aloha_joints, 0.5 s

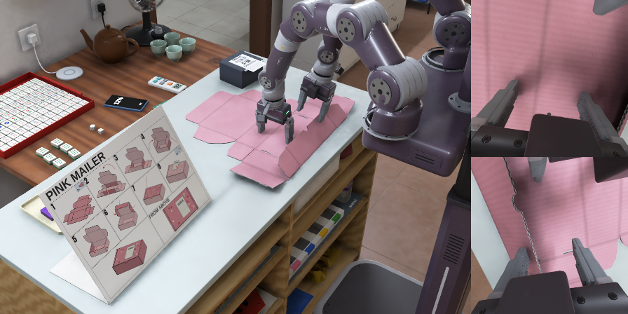R joints -17 35 42 95 -3 -1 -71, 407 -82 60, 16 5 -99, 99 0 16, 68. L joints -17 51 40 64 20 23 -91, 468 32 17, 0 -14 -99, -100 0 0, 92. Torso joints 786. Base. Camera -316 1322 1074, 47 -64 -61, -81 -59 -1
[-0.299, 0.896, 0.699, 1.118, 0.349, 0.405, -1.589, 0.98, -0.297, 0.604, 0.734, 1.657, -0.044, -0.020, -1.235, 0.72, 0.786, 0.000, 0.000, 0.000]

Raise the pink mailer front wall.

[-0.299, 0.907, 0.720, 1.104, 0.371, 0.386, -1.611, 0.99, -0.266, 0.434, 0.706, 1.972, -0.103, -0.029, -1.207, 0.47, 0.786, 0.000, 0.000, 0.000]
